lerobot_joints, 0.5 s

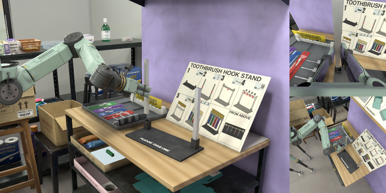R joints -17 116 94 117 127 105 -119, 756 -220 1013, 86 29 -42, 35 -93 7, 15. Torso joints 619. Base. Camera 221 -1261 1350, 44 85 -29, 89 -46 0
{"j1.pos": -17.1, "j2.pos": 116.1, "j3.pos": 93.9, "j4.pos": 116.5, "j5.pos": 126.8, "j6.pos": 105.1, "j7.pos": -118.7, "grip.pos": 13, "t1.pos": 618.9, "forward.pos": 0.0, "left.pos": 0.0, "turn_left.pos": 0.0}

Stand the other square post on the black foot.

{"j1.pos": -13.0, "j2.pos": 116.0, "j3.pos": 99.3, "j4.pos": 118.0, "j5.pos": 131.9, "j6.pos": 105.7, "j7.pos": -118.2, "grip.pos": 0, "t1.pos": 619.1, "forward.pos": 0.0, "left.pos": 0.0, "turn_left.pos": 0.0}
